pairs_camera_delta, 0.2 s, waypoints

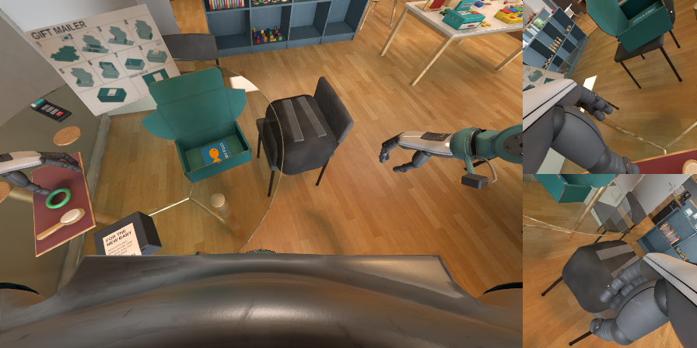R 363 -31 487, 0 47 88, -57 -72 38, 24, tips 15 27 124, 21 66 125, 4 66 125. L -583 16 502, 0 47 88, -57 72 -38, 76, tips 15 -5 126, 21 -96 127, 4 -95 126. Base. Head 0 62. Camera 565, 0 -47 -88

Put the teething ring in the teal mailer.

R: position x=+0 y=+0 z=+0 rotation rx=+0.0 ry=+0.1 rz=+0.0 grip=-1 thumb thumb_x=+0 thumb_y=+1 thumb_z=+0 index index_x=+0 index_y=+0 index_z=+0 middle middle_x=+0 middle_y=+0 middle_z=+0 | L: position x=-58 y=+12 z=-3 rotation rx=+0.0 ry=-5.2 rz=-8.6 grip=+14 thumb thumb_x=+0 thumb_y=+11 thumb_z=-1 index index_x=+0 index_y=-4 index_z=-1 middle middle_x=+0 middle_y=-4 middle_z=+0 | base forward=+0 left=+0 turn_left=+0.0
